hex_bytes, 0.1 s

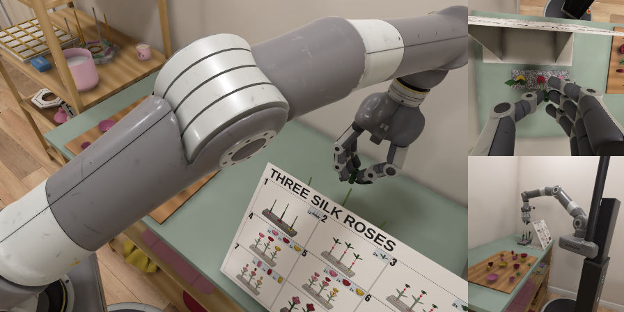R 273 510 434, -17 98 -10, -77 -7 64, 7, tips 0 -16 175, 30 12 178, 0 15 179, -30 11 178. Camera 764, 2 74 67, 100 -3 0

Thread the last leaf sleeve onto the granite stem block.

7FF7F6806800800800FFF800800800800800800800800800800800800
